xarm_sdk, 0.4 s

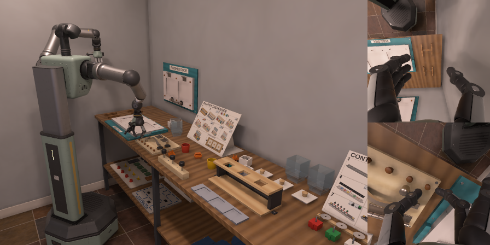R 199 -455 871, 0 1 -100, 0 100 1, 27, tips 0 -23 145, 23 102 129, 0 21 147, -23 101 131. L 577 190 1278, -1 0 -100, 63 77 -1, 76, tips 0 48 145, 23 -46 147, 0 -46 146, -23 -46 147. Base. Camera -1396 -1560 1619, 86 40 -32, 42 -91 0
right.set_servo_cartesian([198.9, -455.3, 871.0, 179.7, 0.1, 179.8])
right.set_gripper_position(179)
right.move_thumb(0.0, -23.2, 144.8)
right.move_index(23.0, 102.4, 129.3)
right.move_middle(0.0, 21.1, 146.6)
right.move_ring(-23.0, 100.8, 130.9)
left.set_servo_cartesian([577.3, 190.3, 1278.2, -179.5, -0.5, 140.7])
left.set_gripper_position(512)
left.move_thumb(0.0, 48.0, 144.5)
left.move_index(23.0, -45.8, 146.7)
left.move_middle(0.0, -45.7, 146.3)
left.move_ring(-23.0, -45.9, 146.9)
base.move(0.0, 0.0, 0.0)

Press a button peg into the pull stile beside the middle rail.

right.set_servo_cartesian([199.5, -454.8, 850.1, 179.6, 0.3, 179.8])
right.set_gripper_position(178)
right.move_thumb(0.0, -23.1, 144.8)
right.move_index(23.0, 102.9, 128.7)
right.move_middle(0.0, 21.7, 146.2)
right.move_ring(-23.0, 103.1, 128.6)
left.set_servo_cartesian([577.6, 190.2, 1278.1, -179.4, -0.5, 140.7])
left.set_gripper_position(516)
left.move_thumb(0.0, 48.1, 144.4)
left.move_index(23.0, -46.2, 146.7)
left.move_middle(0.0, -46.1, 146.3)
left.move_ring(-23.0, -46.2, 146.9)
base.move(0.1, 0.0, 0.0)
